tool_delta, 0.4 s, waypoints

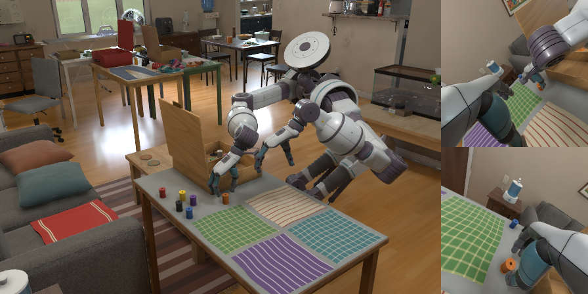R -3 853 1496, 1 100 0, -92 1 -40, 47, tips 21 24 153, 30 92 155, 5 92 155. L 199 696 1418, 0 100 0, 97 0 25, 119, tips 21 13 152, 30 -130 154, 6 -130 154. Base. Camera 915, -1 40 92, 100 3 0

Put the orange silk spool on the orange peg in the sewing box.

R500500528500500500497t500501500i500499500m500498500 L500500500 B500500500
